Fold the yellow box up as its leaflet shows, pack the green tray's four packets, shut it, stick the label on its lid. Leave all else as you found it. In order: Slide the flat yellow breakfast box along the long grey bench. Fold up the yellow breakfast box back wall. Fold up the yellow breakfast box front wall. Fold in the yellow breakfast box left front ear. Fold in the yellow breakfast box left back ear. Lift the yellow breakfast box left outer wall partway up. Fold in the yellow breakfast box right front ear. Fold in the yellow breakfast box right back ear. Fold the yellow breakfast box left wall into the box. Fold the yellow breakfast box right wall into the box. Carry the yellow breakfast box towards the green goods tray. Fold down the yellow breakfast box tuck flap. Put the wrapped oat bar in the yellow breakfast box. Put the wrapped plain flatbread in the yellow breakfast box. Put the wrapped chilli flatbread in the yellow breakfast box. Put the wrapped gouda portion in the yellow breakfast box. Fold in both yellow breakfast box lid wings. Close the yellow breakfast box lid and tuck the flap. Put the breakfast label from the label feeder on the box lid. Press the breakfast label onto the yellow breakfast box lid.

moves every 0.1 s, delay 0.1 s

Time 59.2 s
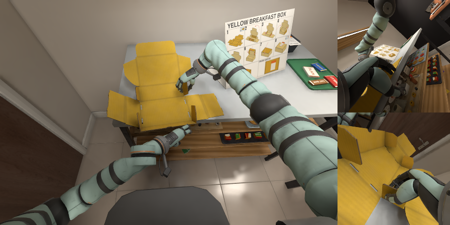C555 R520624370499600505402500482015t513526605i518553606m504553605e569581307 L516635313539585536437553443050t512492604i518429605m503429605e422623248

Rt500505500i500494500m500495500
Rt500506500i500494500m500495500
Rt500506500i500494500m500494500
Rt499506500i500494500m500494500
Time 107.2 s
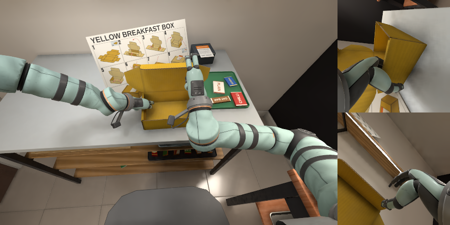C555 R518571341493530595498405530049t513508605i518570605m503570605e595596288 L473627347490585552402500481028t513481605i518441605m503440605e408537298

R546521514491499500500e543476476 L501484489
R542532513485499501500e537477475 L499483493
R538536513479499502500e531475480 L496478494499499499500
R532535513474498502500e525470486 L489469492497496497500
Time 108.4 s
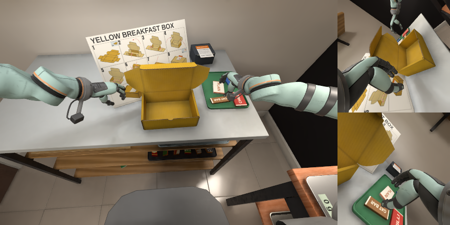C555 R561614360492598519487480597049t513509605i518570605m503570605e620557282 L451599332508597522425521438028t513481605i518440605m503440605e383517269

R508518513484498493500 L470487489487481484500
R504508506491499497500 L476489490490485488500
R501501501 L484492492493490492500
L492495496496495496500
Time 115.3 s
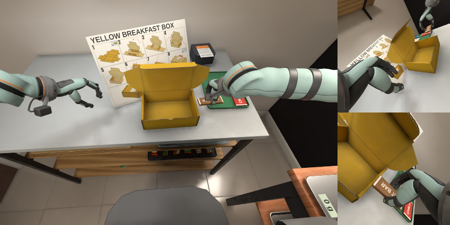C555 R538606339500600499490501600029t512517605i518557606m504559605e613551292 L439593327527596509450522416028t513481605i518440605m503440605e380513258

R448495496
R448500501
R449507506500501501500
R453513510
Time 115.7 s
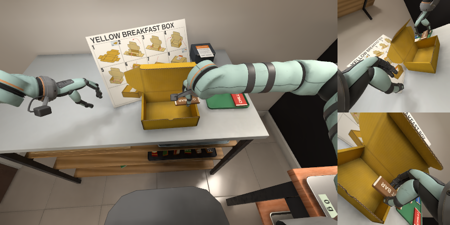C555 R515605339501600499491501600029t512517605i518557606m504559605e594554306 L439593327527596509450522416028t513481605i518440605m503440605e380512258

R467516512
R481514511
R492508506
R499502501501500500500t502514497
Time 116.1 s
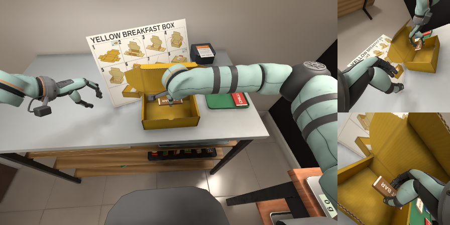C555 R502612343500600498491502600029t512517605i518557606m504559605e579559311 L439593327527596509450522416028t513481605i518440605m503440605e380512257

hold
R502499499
hold
hold
L501498499
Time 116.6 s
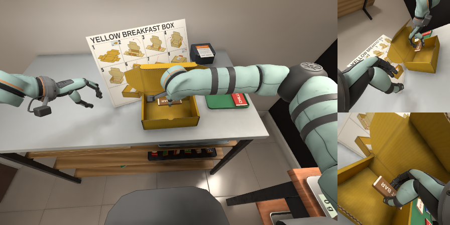C555 R502612344501600499491501600029t513517605i518557606m504559605e578560311 L439593327527596509450522416028t513481605i518440605m503440605e380513258

R502499500
hold
hold
hold
R501508499
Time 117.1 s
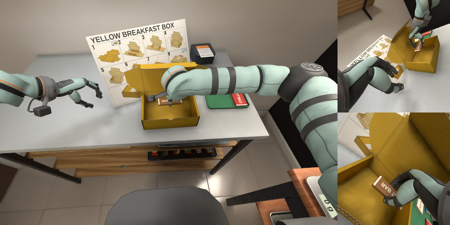C555 R502613344500600499491501600029t513517605i518557606m504559605e578560311 L439593327527596509450522416028t513481605i518440605m503440605e380512258

R501520499
R501532499501500501500e497519497
R501541499e496523495
R501538499
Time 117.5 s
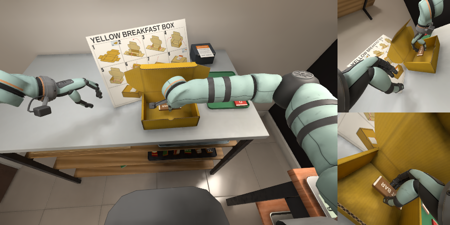C555 R502624344500600500491500600029t513517605i518557606m504559605e578565310 L439593327527596509450522416028t513481605i518440605m503440605e380512258

R501529499
R500515498
R501504499
hold
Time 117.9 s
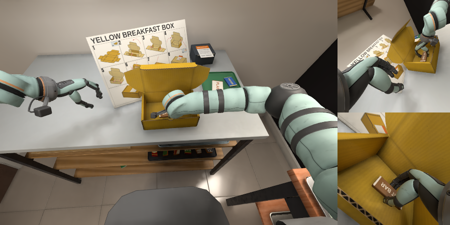C555 R502634344500600500491500600029t513517605i518557605m504559605e576573309 L439593327527596509450522416028t513481605i518440605m503440605e380513258

R501501499
Rt501511498i499492498m500497499
Rt500504500i500497500m500499500
Rt500499500i500501500m500501500
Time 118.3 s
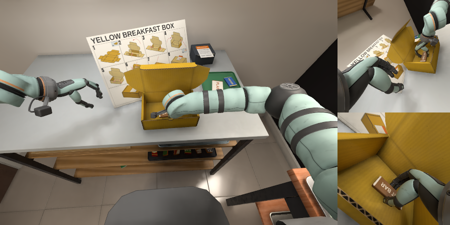C555 R502634344499600500491500600029t513517605i518557605m504559605e576573309 L439594327527596509450522416028t513481605i518440605m503440605e380513258

Rt500499500i500502500m500502500
Rt500498500i500503500m500502500
Rt500498500i500503500m500503500
Rt500494500i500508500m500505500
Rt500491500i500513500m500508500
Rt500490500i500513500m500508500
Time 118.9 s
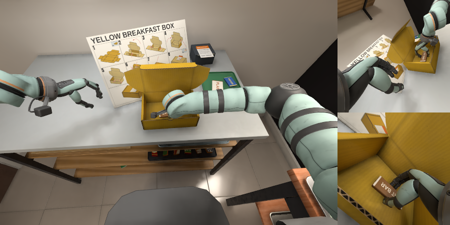C555 R502634344499600500491500600034t512515605i518560605m504562605e576573309 L439594327527596509450522416028t513481605i518440605m503440605e380513258

Rt500491499i499511499m500507500
Ri499508499m500506500
hold
Rt500502501i500498501m500501501
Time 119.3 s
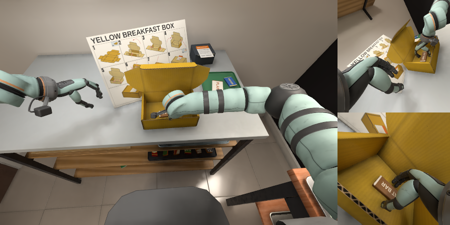C555 R502635344500600500491500600052t513506604i517574605m504569604e576573309 L439593327527596509450522416028t513481605i518440605m503440605e380513258

Rt501510501i500492501m500498501
Rt501515499i500488500m500495500
Rt501516499i500489500
Rt501514498i500491499
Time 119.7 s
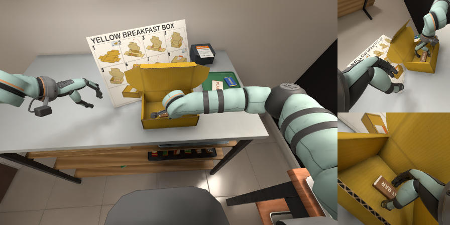C555 R502634344500600500491500600046t513510605i517569605m504568605e576573309 L439593327527596509450522416028t513481605i518440605m503440605e380513258

Rt500505500i500496500m500499500
Rt500502500i500496500m500495500
Rt499500500i500497500
Rt499499500
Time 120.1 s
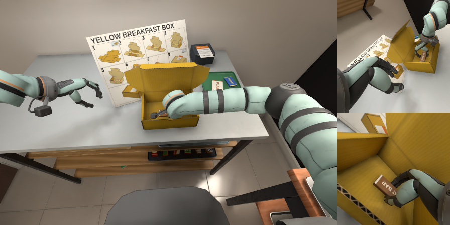C555 R502634344499600500491500600031t513520604i517563605m504565605e576573309 L439594327527596509450522416028t513481605i518440605m503440605e380513258

R502499498i500499500m500498500
R502492498t500501500i500501500m500501500
R501482499500500499500t500501500m500502500
R501469499t501500500i500502500m500503500
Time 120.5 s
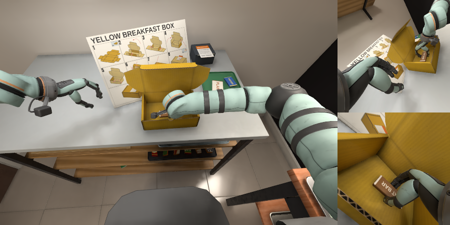C555 R502633344500600500491500600032t513518604i517563605m504563605e577573309 L439594327527596509450522416028t513481605i518440605m503440605e380513258

R501460499t500499500i500503500m500503500
R500457499t500497500i500503500m500503500
R501459498t500490500i500509500m500508500
R506470491499498499500t500484500i500513500m500513500e507478502
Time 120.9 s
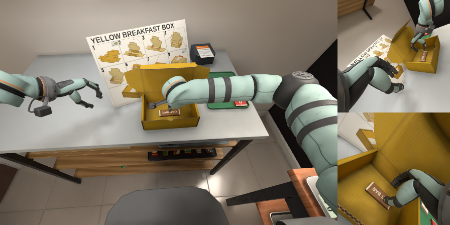C555 R502618344500600500491500600036t513517604i517566605m504566605e578564311 L439593327527596509450522416028t513481605i518440605m503440605e380513258

R512481483499495499500t500483500i500514500m500514500
R521483474500490498500i500509500m500509500
R531481469500484496500
R540481472499479495500
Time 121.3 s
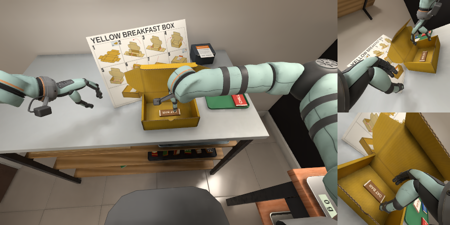C555 R509607336503600501480500598069t513499604i517581605m504581605e590555308 L439594327527596509450522416028t513481605i518440605m503440605e380513258

R545484478498475495500
R547488488499473495500
R548493498500472496500
R549498509502472496500
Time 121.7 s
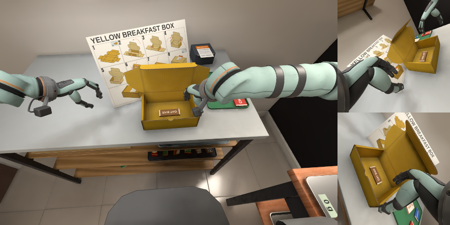C555 R525601329509600502450503586071t513498604i517581605m504581605e607550297 L439593327527596509450522416028t513481605i518440605m503440605e380513258

R548501517504473496500
R544505524506475496500
R540508530508477497500
R535510534508479497500
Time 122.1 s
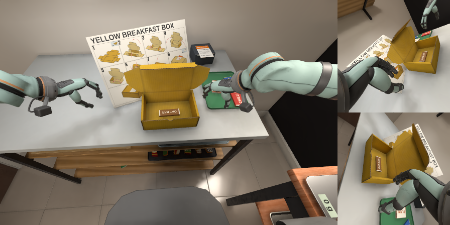C555 R546602336512599512420503560071t513498604i517581605m504581605e622546281 L439593327527596509450522416028t513481605i518440605m503440605e379513258

R531512538508481497500
R526514541507484498500
R522515543506486498500
R518516544505488498500
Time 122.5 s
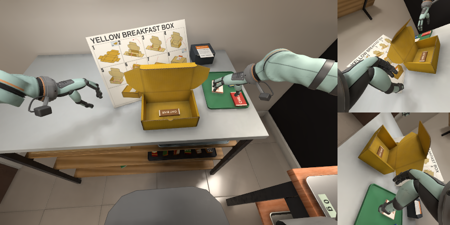C555 R561609355509596526406500533071t513498604i517581605m504581605e621553282 L439593327527596509450522416028t513481605i518440605m503440605e380513258

R514516546505490498500
R510517547504491498500
R506517545503492499500
R502513535502494499500
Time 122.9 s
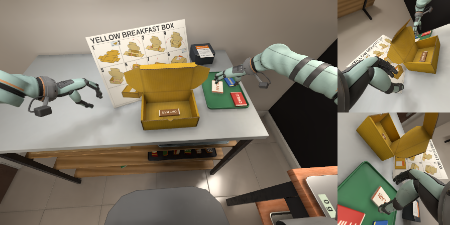C555 R566615374506595532402500520071t513498604i517581605m504581605e612562291 L439593327527596509450522416028t513481605i518440605m503440605e379513258

R499509524502497498500
R498504511
R498499502501499499500
hold
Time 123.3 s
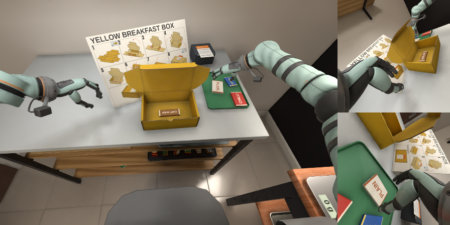C555 R567620385505594534401500515071t513498604i517581605m504581605e601568299 L439593327527596509450522416028t513481605i518440605m503440605e380513257

hold
hold
hold
hold
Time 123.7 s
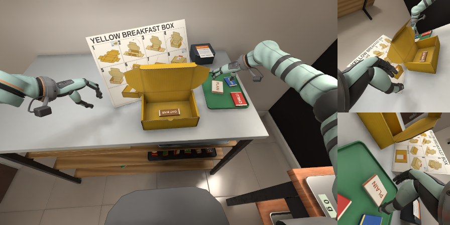C555 R567620386505594534401500514071t513498604i517581605m504581605e601568299 L439593327527596509450522416028t513481605i518440605m503440605e379513258

R498498498
hold
hold
hold
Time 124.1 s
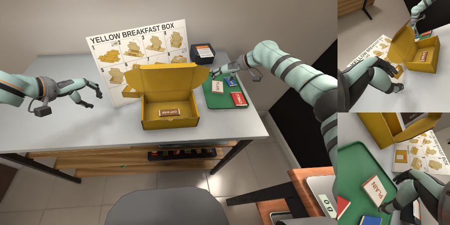C555 R566620385505594534401500514071t513498604i517581605m504581605e601568299 L439593327527596509450522416028t513481605i518440605m503440605e380513258

R498504500500501500500
R496511501
R495519501500502500500
R495525501
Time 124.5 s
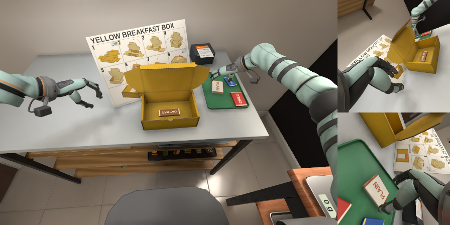C555 R565624386506594534401500516071t513498604i517581605m504581605e599569300 L439593327527596509450522416028t513481605i518440605m503440605e380513258

R497525500
R499521499
R500511498
hold
